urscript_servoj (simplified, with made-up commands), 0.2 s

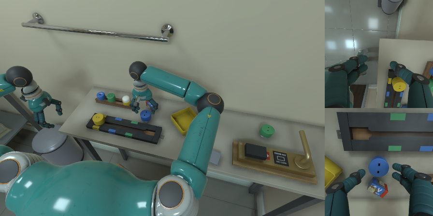R joints 114 45 -65 96 98 -100 -10, 481 -36 69, 0 0 -100, 4 100 0, 61, tips 0 -40 146, 12 38 146, -12 38 147. L joints 133 111 -87 131 -64 96 43, 338 336 115, 1 0 -100, 99 -10 1, 50, tips 0 34 145, 12 -33 146, -12 -33 146. Torso joints 405. Base. Camera -40 -238 705, 65 14 -75, 18 -98 -4
right: servoj([1.9855, 0.7810, -1.1268, 1.6766, 1.7065, -1.7467, -0.1762])
right: rq_move(132)
right: set_thumb([0.000, -0.040, 0.146])
right: set_index([0.012, 0.038, 0.146])
right: set_middle([-0.012, 0.038, 0.147])
left: servoj([2.3166, 1.9439, -1.5100, 2.2913, -1.1244, 1.6786, 0.7464])
left: rq_move(154)
left: set_thumb([0.000, 0.034, 0.145])
left: set_index([0.012, -0.033, 0.146])
left: set_middle([-0.012, -0.033, 0.146])
set_torso([0.405])
set_base([0.000, 0.000, 0.0000])

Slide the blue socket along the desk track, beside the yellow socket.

right: servoj([1.9614, 0.7827, -1.1611, 1.6951, 1.6836, -1.7034, -0.1734])
right: rq_move(131)
right: set_index([0.012, 0.038, 0.147])
left: servoj([2.3155, 1.9435, -1.5109, 2.2915, -1.1252, 1.6774, 0.7465])
left: rq_move(153)
left: set_index([0.012, -0.034, 0.146])
left: set_middle([-0.012, -0.034, 0.146])
set_base([0.000, 0.000, 0.0001])
